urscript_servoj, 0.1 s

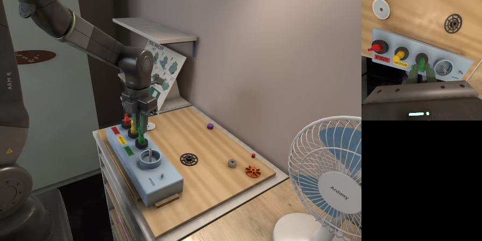R joints -26 24 100 0 56 4, 447 118 1037, 0 0 -100, 39 -92 0, 20. Torso joints 508. Base. Camera 200 -486 1464, 48 71 -52, 85 -53 5
servoj([-0.4588, 0.4132, 1.7452, -0.0014, 0.9844, 0.0629])
rq_move(210)
set_torso([0.508])
set_base([0.000, 0.000, 0.0000])

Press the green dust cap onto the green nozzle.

servoj([-0.4591, 0.4288, 1.7572, -0.0016, 0.9552, 0.0635])
rq_move(255)
